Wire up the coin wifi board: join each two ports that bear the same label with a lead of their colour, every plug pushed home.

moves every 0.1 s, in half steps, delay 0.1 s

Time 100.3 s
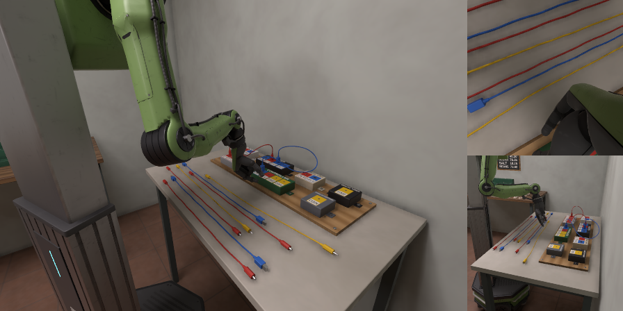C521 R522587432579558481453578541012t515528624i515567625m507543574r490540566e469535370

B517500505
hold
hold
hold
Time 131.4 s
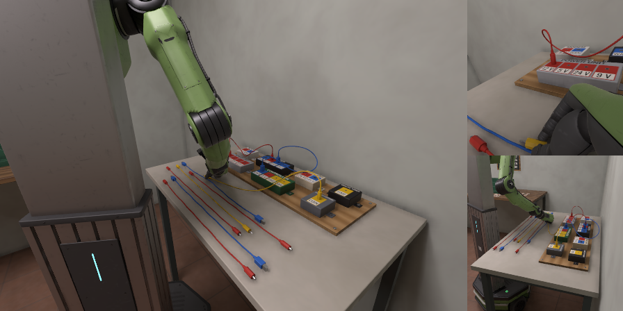C521 R470611479446574540558500581002t517533625i516555626m507544564r490538559e486531384

R499482502501496498500
R502454501515480491500
R507430499529464485500
R519424491537452477500
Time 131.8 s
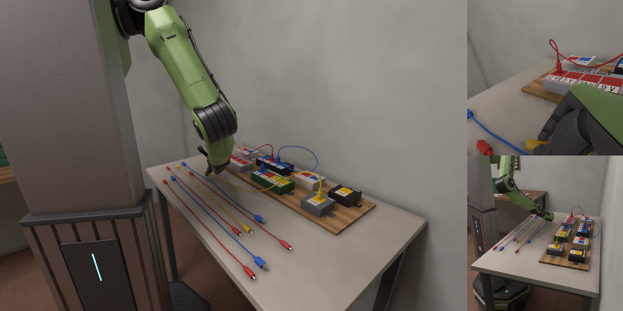C521 R471603479445573539546488588001t515534625i516556626m507544564r490538559e492526383

R533432484539444472500
R552444477539442467500
R568454472537442466500
R585462464536444464500
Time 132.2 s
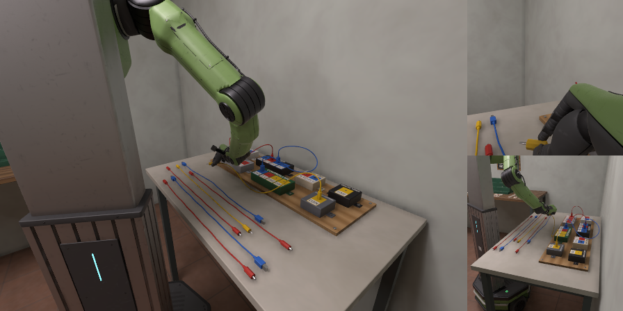C521 R479591476445575537508460591001t515534625i516556626m507544564r490538559e505517385

R599464457537446462500
R607464452535448461500
R611464449533452460500
R609464448532456459500
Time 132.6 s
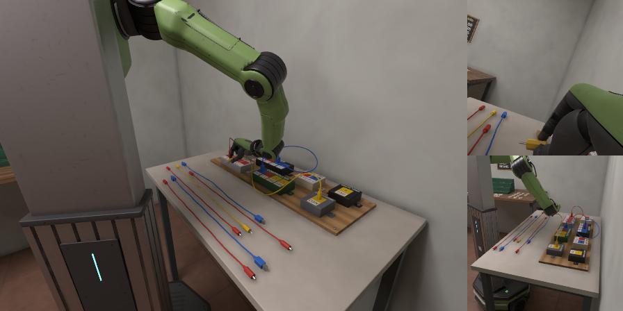C521 R500584467452580537461443572001t515534625i516556626m507544564r490538559e519503394

R610462447532460459500
R609464444531464457500
R607468443531468455500
R605480442532474449500
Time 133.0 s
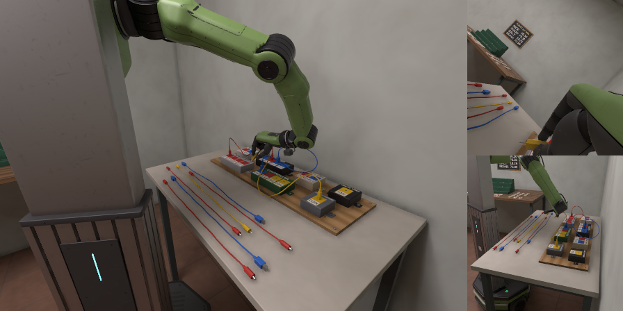C521 R527576454468583546424449539001t515534625i516556626m507544564r490538559e527492402

R600498444535480441500
R580526450536486435500
R558552458534494434500
R529570474528502443500
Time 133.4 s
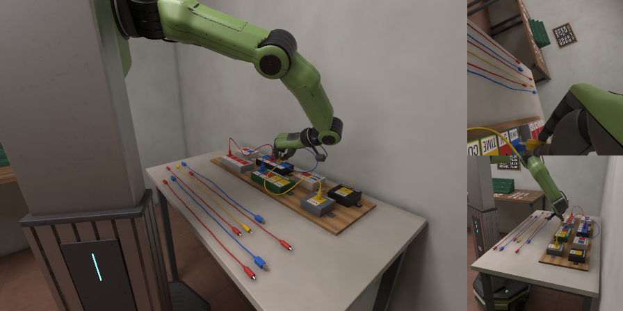C521 R545580444499576565404481521001t515534625i516556626m507544564r490538559e526492398

R507572490522506453500
R498548499512504473500
hold
hold
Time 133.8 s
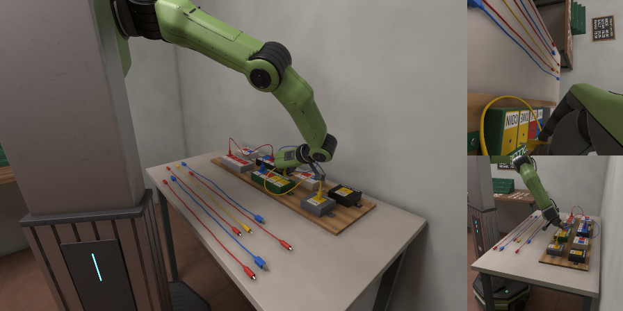C521 R547589443516567572402500522001t515534625i516556626m507544564r490538559e522498394

R500500500
hold
R498504499498506504500
R499508502499510506500
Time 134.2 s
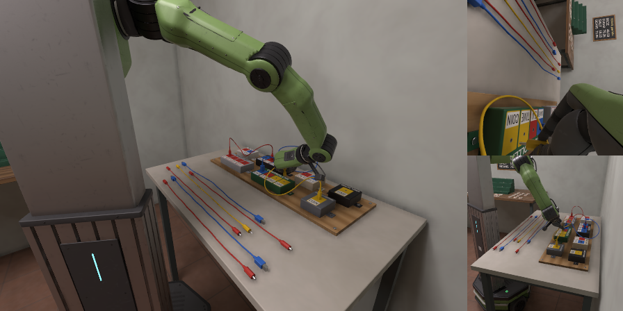C521 R547589443517568572403499524001t515534625i516556626m507544564r490538559e521499394

R499510502499510506500
R498510499500508504500
R498508499501506503500
hold
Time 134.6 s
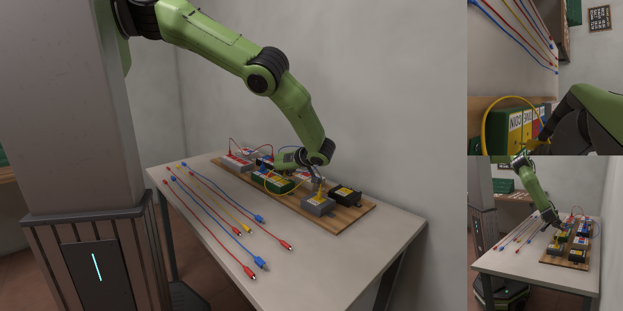C521 R547591443519568571404496529001t515534625i516556626m507544564r490538559e520501394

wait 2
R500502500
R500504500500502500500
R498508499500504500500
R498510499500504500500
